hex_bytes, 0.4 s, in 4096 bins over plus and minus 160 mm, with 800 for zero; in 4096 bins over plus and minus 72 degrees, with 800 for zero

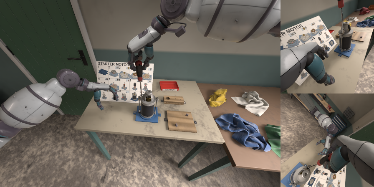R -3 246 443, -1 99 15, -100 0 -7, 11, tips 20 37 152, 25 82 154, 9 55 79. L -197 486 434, 23 95 -20, -66 0 -75, 84, tips 22 -6 153, 33 -110 155, 9 -110 154. Base. Camera 613, 0 69 73, 100 0 0

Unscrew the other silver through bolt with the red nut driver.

82E80B7FB77C8034C9FF48008008008008008008008008008008008008008008004A2800800800800800800800800800800800800
